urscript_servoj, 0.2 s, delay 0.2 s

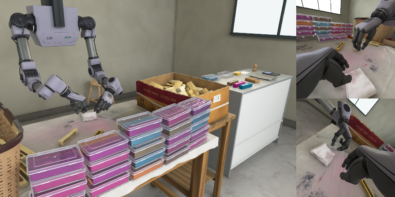R joints 21 2 72 -137 86 99, 507 -69 86, 1 8 -100, 17 98 8, 14, tips 15 32 124, 22 61 125, 5 61 125, -11 40 66, -27 37 60. L joints 3 4 78 -119 59 152, 457 54 54, -16 -64 -75, -94 33 -7, 22, tips 15 -29 124, 22 -65 125, 5 -66 125, -11 -40 66, -27 -38 59. Torso joints 432. Base. Camera 1687 -550 589, -73 61 -32, 63 77 2
servoj([0.3687, 0.0310, 1.2562, -2.3932, 1.5008, 1.7307]) # right
rq_move(217) # right
set_thumb([0.015, 0.032, 0.124]) # right
set_index([0.022, 0.061, 0.125]) # right
set_middle([0.005, 0.061, 0.125]) # right
set_ring([-0.011, 0.040, 0.066]) # right
set_little([-0.027, 0.037, 0.060]) # right
servoj([0.0459, 0.0785, 1.3584, -2.0827, 1.0339, 2.6473]) # left
rq_move(197) # left
set_thumb([0.015, -0.029, 0.124]) # left
set_index([0.022, -0.065, 0.125]) # left
set_middle([0.005, -0.066, 0.125]) # left
set_ring([-0.011, -0.040, 0.066]) # left
set_little([-0.027, -0.038, 0.059]) # left
set_torso([0.432])
set_base([0.000, 0.000, 0.0000])

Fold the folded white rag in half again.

set_thumb([0.015, 0.031, 0.125]) # right
set_middle([0.005, 0.062, 0.125]) # right
servoj([0.1514, 0.1311, 1.3174, -2.0963, 1.2263, 2.2948]) # left
set_middle([0.005, -0.067, 0.126]) # left
set_ring([-0.012, -0.040, 0.066]) # left
set_little([-0.027, -0.037, 0.059]) # left
